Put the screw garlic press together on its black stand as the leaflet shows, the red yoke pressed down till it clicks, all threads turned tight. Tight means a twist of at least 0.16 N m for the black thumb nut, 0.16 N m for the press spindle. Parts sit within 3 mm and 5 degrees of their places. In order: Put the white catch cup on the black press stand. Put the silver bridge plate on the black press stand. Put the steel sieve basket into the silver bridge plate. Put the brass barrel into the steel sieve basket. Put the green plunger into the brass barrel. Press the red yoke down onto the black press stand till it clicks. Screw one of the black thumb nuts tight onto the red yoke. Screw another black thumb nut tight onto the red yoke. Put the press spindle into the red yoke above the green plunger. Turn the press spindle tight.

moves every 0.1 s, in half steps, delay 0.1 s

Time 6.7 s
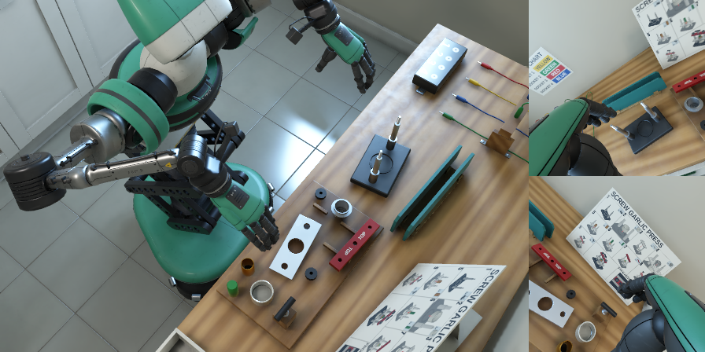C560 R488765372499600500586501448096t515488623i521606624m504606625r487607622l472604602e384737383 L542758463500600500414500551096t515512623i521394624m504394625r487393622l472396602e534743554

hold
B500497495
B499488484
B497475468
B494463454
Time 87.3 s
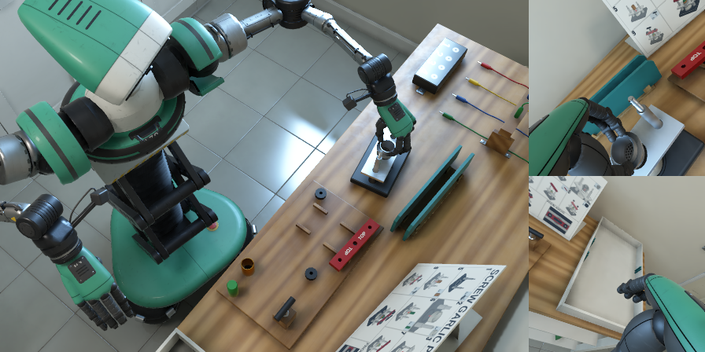C560 R420765335499600500565501424096t515488623i521606624m504606625r487607622l472604602e325737378 L577809448501600500434500575033t515480624i524433626m506433625r490457556l478458551e515771537

L498510501
L500510500
L500510500
L500510500
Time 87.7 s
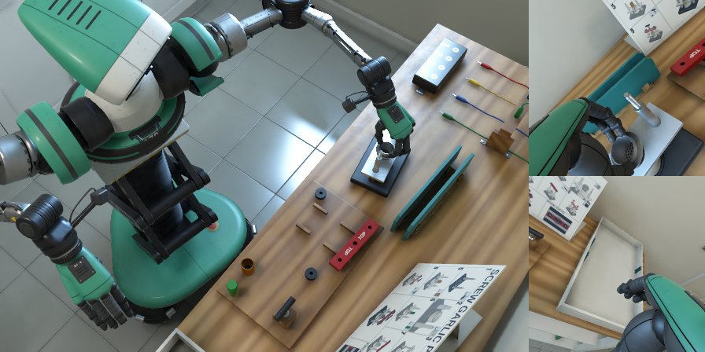C560 R420765335499600500565501424096t515488623i521606624m504606625r487607622l472604602e325737378 L577811448501600500434501575033t515480624i524433626m506433625r490457556l478458551e515771537

L501512502
L500510500
L500510500
L500510500
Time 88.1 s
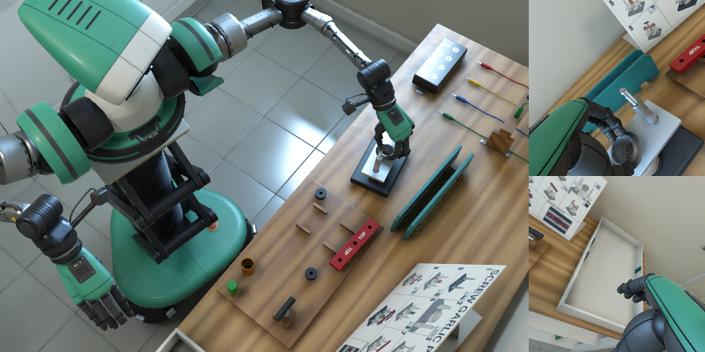C560 R420765335499600500565501424096t515488623i521606624m504606625r487607622l472604602e325737378 L577813448501600500434501575033t515481624i524433626m506433625r490457556l478458551e515771537

L501512502
L500508500
L500498500
hold
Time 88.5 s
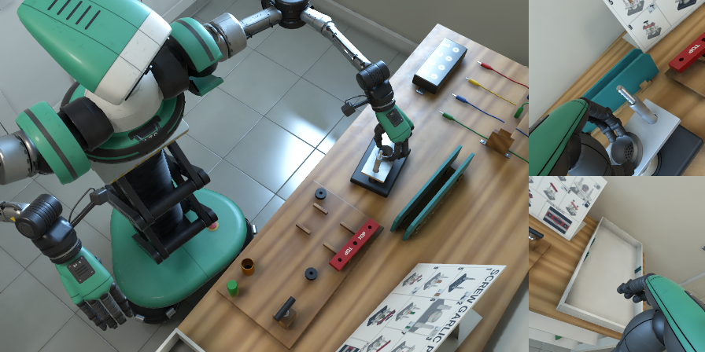C560 R420765335499600500565501424096t515488623i521606624m504606625r487607622l472604602e325737378 L577814448501600500434501575033t515481624i524433626m506433625r490457556l478458551e515772537

hold
hold
hold
hold
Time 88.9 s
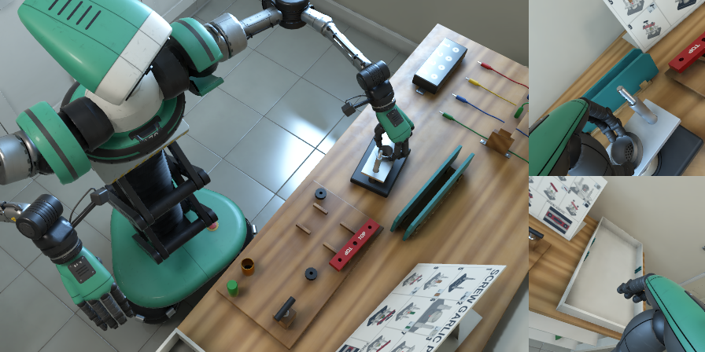C560 R420765335499600500565501424096t515488623i521606624m504606625r487607622l472604602e325737378 L577814448501600500434501575033t515481624i524433625m506433625r490457556l478458551e515772537

L500500500t501488498i499507498m500504499
Lt500496500i500502500m500501500
Lt500501500i500499500m500499500
Lt500501500i500499500m500499500
Lt500501500i500498500m500498500
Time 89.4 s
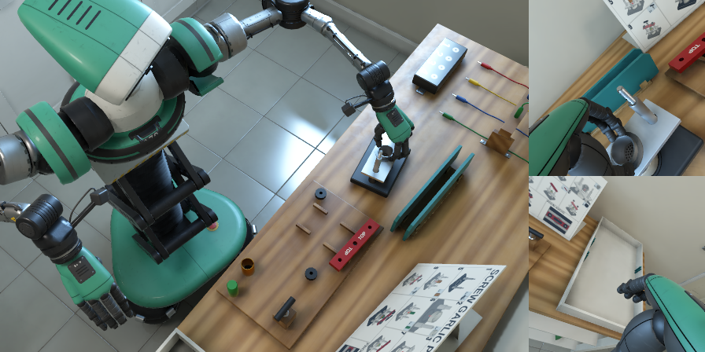C560 R420765335499600500565501424096t515488623i521606624m504606625r487607622l472604602e325737378 L577814448501600500434501575036t515483624i524432626m506432625r490457556l478458551e515772537

Lt500502500i500497500m500497500
Lt500505500i500493500m500493500r500501501l500501501
Lt500508500i500488500m500488500r500503503l500500503
Lt500505500r500502506l500501504
Lt500501500l501502506
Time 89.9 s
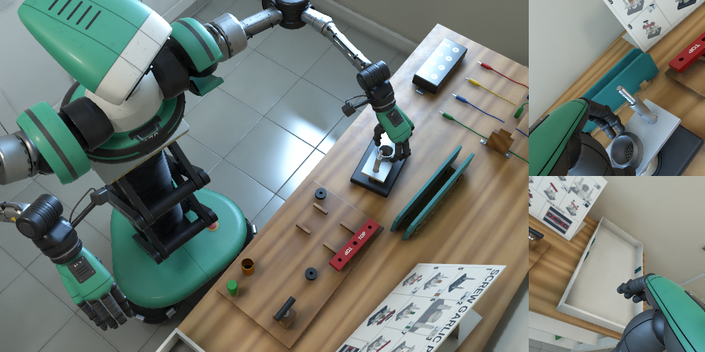C560 R420765335499600500565501424096t515488623i521606624m504606625r487607622l472604602e325737378 L577814448501600500434501575052t515489625i524422626m506422625r490459558l478458553e515772537

Lt500498500r500500503
Lr500500502l500500502
Lr500500502l500500502
Lr500500502
L499494503r500500502l501501502
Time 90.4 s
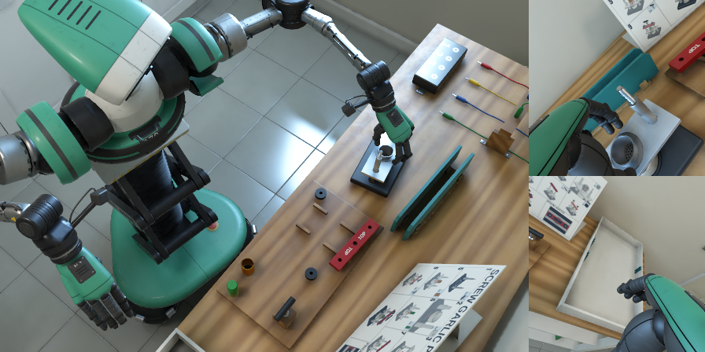C560 R420765335499600500565501424096t515488623i521606624m504606625r487607622l472604602e325737378 L577814448501600500434501575054t515488625i524419626m506419625r490460563l478460558e515772537

L499466503r500500502
L498432501
L496402495
L489394490
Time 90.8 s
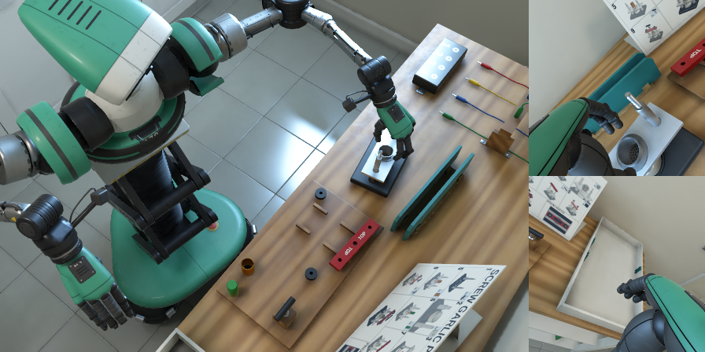C560 R420765335499600500565501424096t515488623i521606624m504606625r487607622l472604602e325737378 L577805448501600500434501575054t515488625i524419626m506419625r490460566l479461560e516771536

L467408472
L442434452
L421472436
L413500429
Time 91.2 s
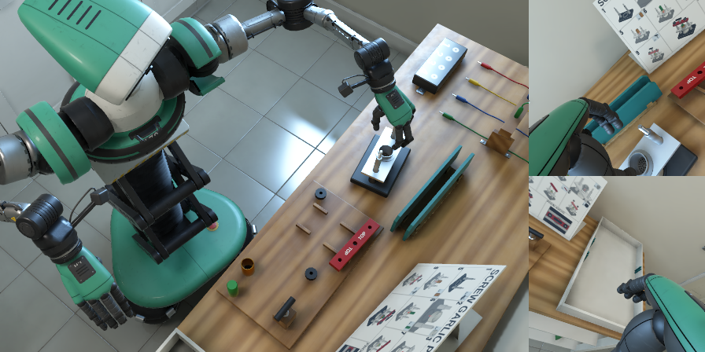C560 R420765335499600500565501424096t515488623i521606624m504606625r487607622l472604602e325737378 L569789441501600500434501575054t515488625i524419626m506419625r490460566l479461560e519769531

L412522427500498500500
L414528426
L414530426e519498460
L412530427
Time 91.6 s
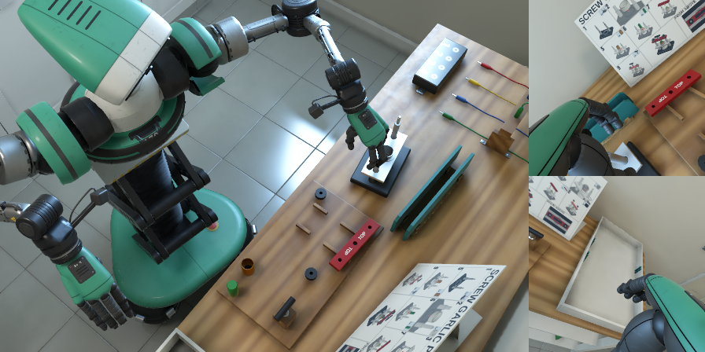C560 R420765335499600500565501424096t515488623i521606624m504606625r487607622l472604602e325737378 L551793426501600500433501575054t515488625i524419626m506419625r490460566l479461560e522770524

L413528429
L413530429501500502500
L415530428
L412530427
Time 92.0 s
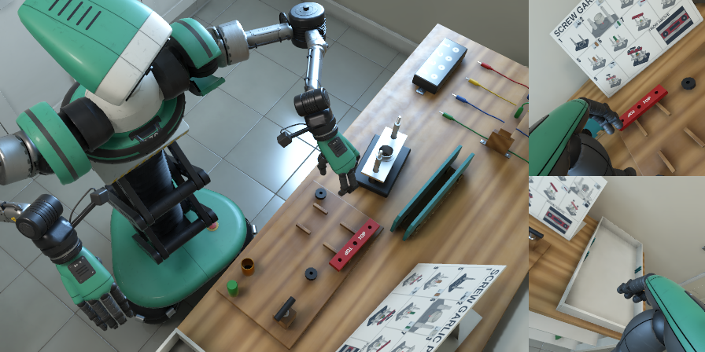C560 R420765335499600500565501424096t515488623i521606624m504606625r487607622l472604602e325737378 L534799412501600500433500575054t515488625i524419626m506419625r490460566l479461560e526770511

L412530427500498500500e512502413
L412530427e506500406
L414530426e501502404
L413530429498500501500e494506403
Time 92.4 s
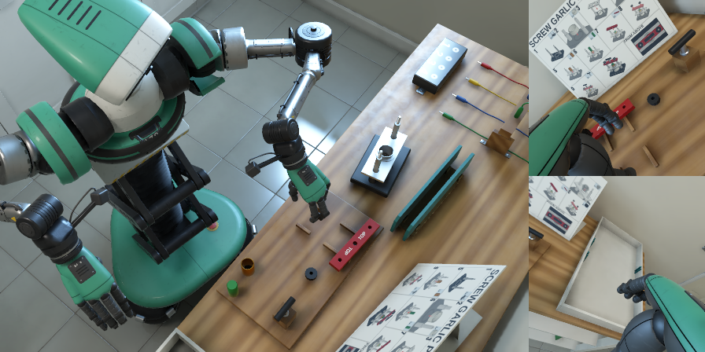C560 R420765335499600500565501424096t515488623i521606624m504606625r487607622l472604602e325737378 L516805397501600500433500574054t515488625i524419626m506419625r490460566l479461560e527771493

L413528429e487506402
L413528429
L415530428
L418532430500498500500
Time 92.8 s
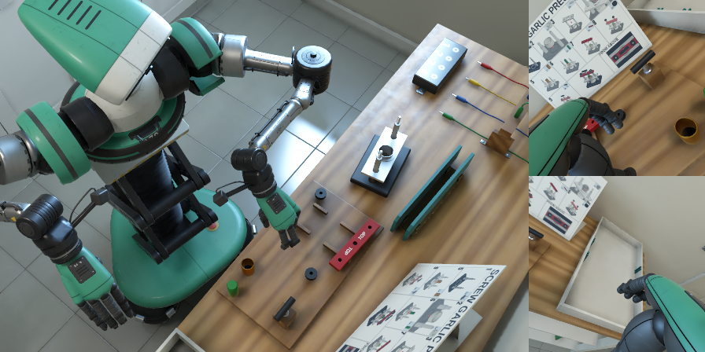C560 R420765335499600500565501424096t515488623i521606624m504606625r487607622l472604602e325737378 L499811383500600500433500574054t515488625i524419626m506419625r490460566l479461560e523773473

L431534444
L451536461e475510448
L475524481
L492508493
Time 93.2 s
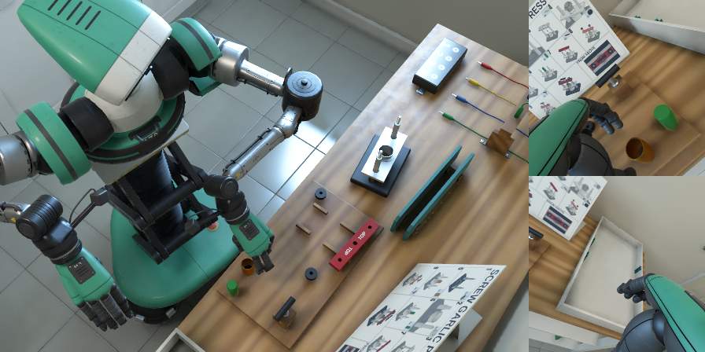C560 R420765335499600500565501424096t515488623i521606624m504606625r487607622l472604602e325737378 L486818372500600500432500573054t515488625i524419626m506419625r490460566l479461560e518775461

hold
hold
hold
L501510502t500495500i500505500m500505500
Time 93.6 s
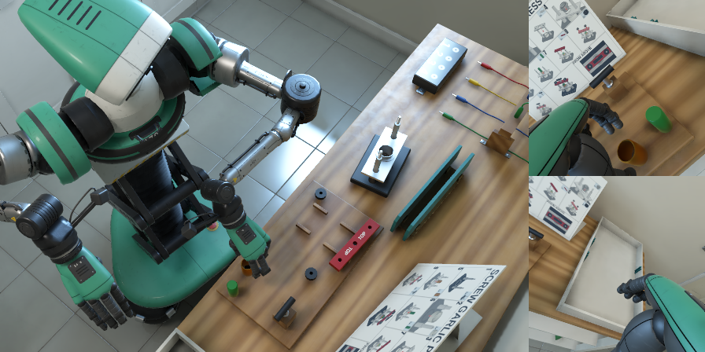C560 R420765335499600500565501424096t515488623i521606624m504606625r487607622l472604602e325737378 L486818372500600500432500573054t515488625i524419626m506419625r490460566l479461560e518775461

L500520504501502502500
L500524504t500495500i500506500m500505500
L501516502t500496500i500506500m500505500
Lt500496500i500506500m500505500
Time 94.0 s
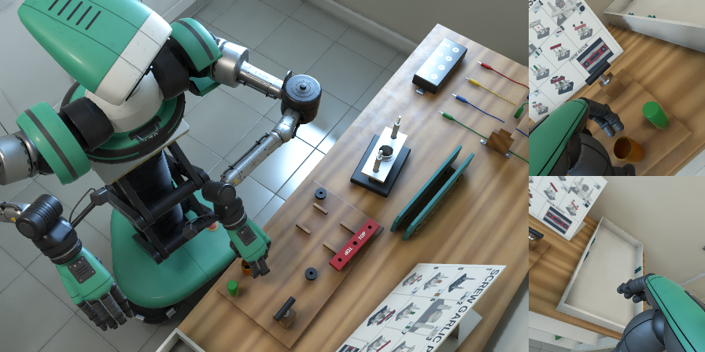C560 R420765335499600500565501424096t515488623i521606624m504606625r487607622l472604602e325737378 L486822372500600500433500574044t515483625i524425626m506424625r490460566l479461560e518777461

Lt500496500i500506500m500505500
L500500500t500496500i500506500m500505500
Lt500495500i500507500m500505500
Lt500495500i500507500m500505500
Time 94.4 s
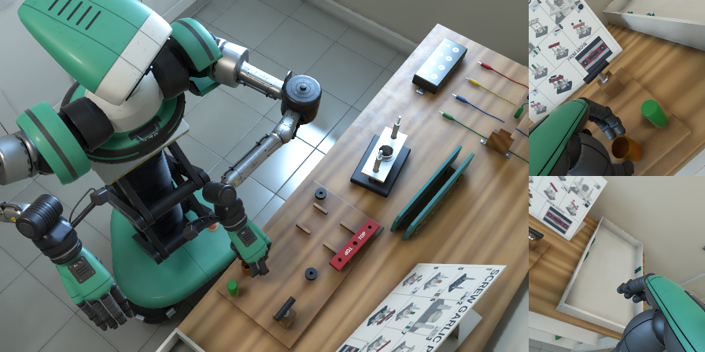C560 R420765335499600500565501424096t515488623i521606624m504606625r487607622l472604602e325737378 L486823372500600500433500574032t515478625i524432626m506431625r490460566l479461560e518777461

Lt500498500i499502500m500505500
Lt500500499i499501499m500505500
Lm500505500
Lt500494499i500506499m500501500
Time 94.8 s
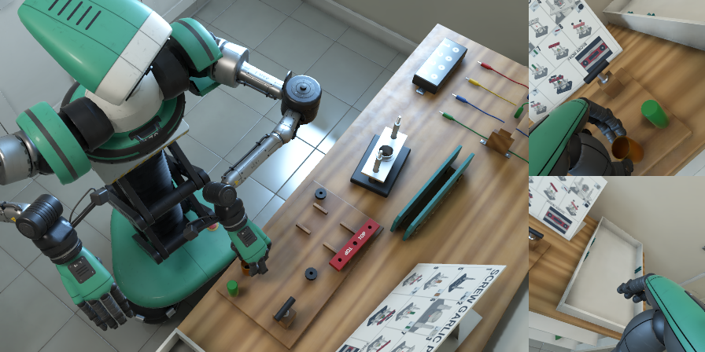C560 R420765335499600500565501424096t515488623i521606624m504606625r487607622l472604602e325737378 L486823372500600500433500574028t515478625i524434626m506436626r490460566l479461560e518777461

L500494500t500487498i499508499m500501499r500500498l500500498
L502472504t501485497m500502498r500500497
L509446509t501487498i499507498m500504498l501500497
L529426524i499509498r500500497
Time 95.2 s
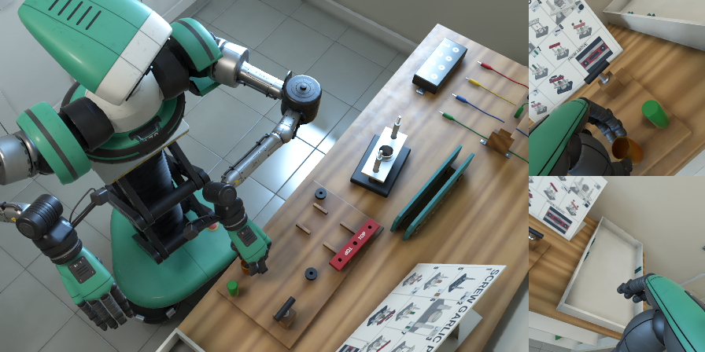C560 R420765335499600500565501424096t515488623i521606624m504606625r487607622l472604602e325737378 L486820373499600500433500574026t514476624i524435626m506435625r490460563l479461558e519775462

L549420543t502487497i499509497m500505498r500500497l501499497e525464552
L568428559t502485497i498510497m499506498e532468576
L579442569t503484496r500500497l500500498e530476590
L586456574500502500500l500500498
